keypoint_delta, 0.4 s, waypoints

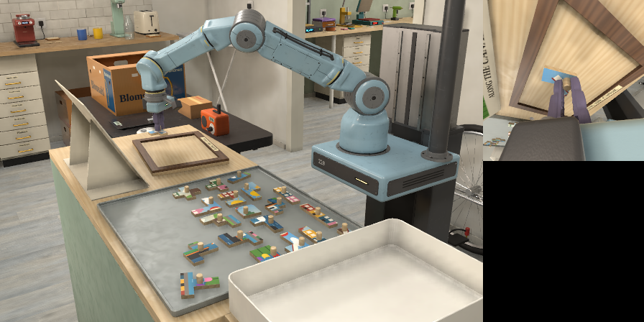R -280 472 1556, 1 100 1, 41 -1 91, 11. Base. Camera 1417, -1 36 93, 100 2 0

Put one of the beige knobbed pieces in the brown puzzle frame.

R465515548500499512498500489 B500500500
